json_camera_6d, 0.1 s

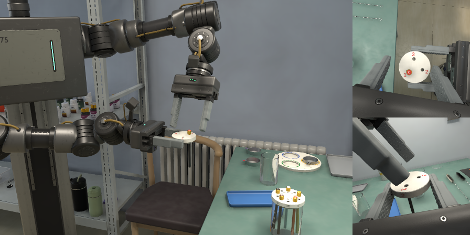R 17 55 816, 93 12 -34, -36 24 -90, 59. L 29 16 805, -21 96 -18, -88 -11 45, 69. Camera 1349, -2 -96 -28
{"right": {"position": [0.017, 0.055, 0.816], "rotation": [0.023, -0.963, -0.268, -0.359, 0.242, -0.901], "gripper": 0.059}, "left": {"position": [0.029, 0.016, 0.805], "rotation": [-0.418, -0.253, -0.873, -0.884, -0.106, 0.454], "gripper": 0.069}}

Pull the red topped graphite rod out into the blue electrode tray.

{"right": {"position": [0.017, 0.055, 0.815], "rotation": [0.021, -0.963, -0.267, -0.357, 0.243, -0.902], "gripper": 0.049}, "left": {"position": [0.030, 0.017, 0.806], "rotation": [-0.417, -0.382, -0.824, -0.858, -0.133, 0.496], "gripper": 0.031}}
